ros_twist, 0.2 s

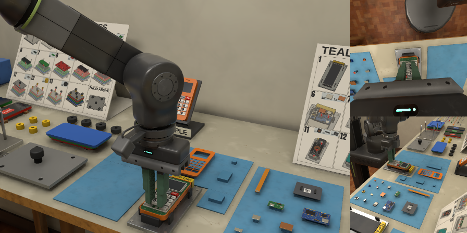R 339 -281 50, 0 0 -100, 4 100 0, 13. Camera -156 -531 454, 84 36 -40, 40 -92 1

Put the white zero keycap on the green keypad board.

twist: {linear: {x: 0.001, y: -0.003, z: -0.013}, angular: {x: 0.00, y: 0.00, z: 0.00}}
gripper: {position: 0.008}
